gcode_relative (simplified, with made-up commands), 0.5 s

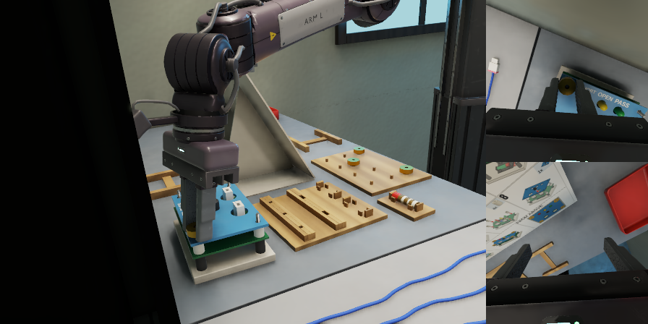R 428 -111 212, 0 0 -100, 0 -100 0, 110. L 460 534 79, 13 11 -99, 69 -72 1, 24. Base. Camera 334 938 322, 13 -93 -36, -99 -10 -9

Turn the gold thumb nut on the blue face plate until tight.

T1 G91 G1 X0.3 Y0.3 Z-0.1
T2 G91 G1 X0.2 Y1.2 Z-0.1 A-0.1 B0.4 C-64.7 S0.0
